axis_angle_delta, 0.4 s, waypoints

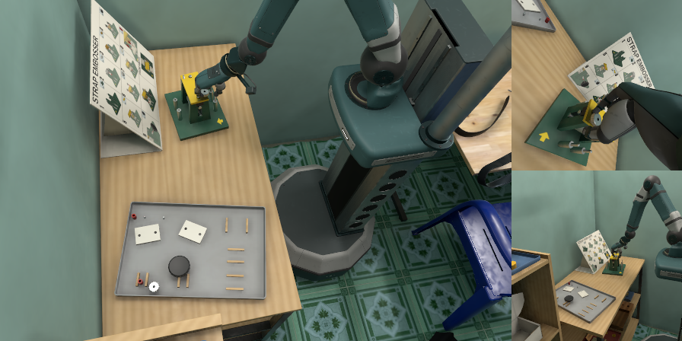R 479 -168 157, -1 -26 -96, 100 -5 0, 17, tips 16 26 124, 16 72 126, 7 43 74. Base. Camera 581 617 1083, -17 -46 -87, -97 21 8

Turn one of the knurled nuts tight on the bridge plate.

position: 2.8 -1.3 -0.1; rotation: 0.70 0.65 0.30 0.3; gripper: 1.5; thumb: 0.0 0.0 0.0; index: -0.1 -0.4 -0.1; middle: 0.0 0.0 0.0
base: 0.0 0.0 0.0
